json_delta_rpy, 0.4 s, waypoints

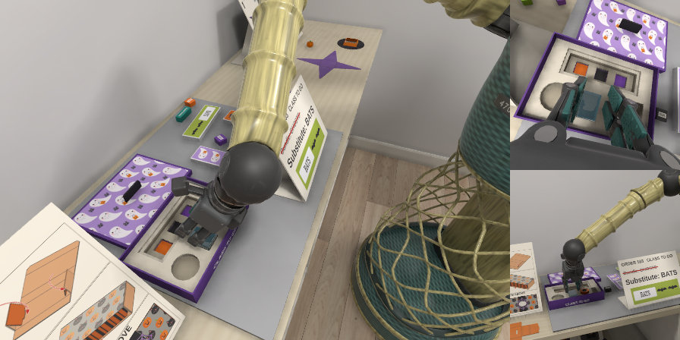R 847 101 77, 47 -26 -84, -48 -88 0, 40. Base. Camera 760 438 561, -7 -70 -71, -99 12 -2

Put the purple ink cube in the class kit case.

{"arm": {"position": {"x": 20.7, "y": -66.5, "z": 37.1}, "rotation": {"roll": 0.3, "pitch": 0.3, "yaw": 11.8}}, "base": {"forward": 0.3, "left": 0.0, "turn_left": 0.0}}
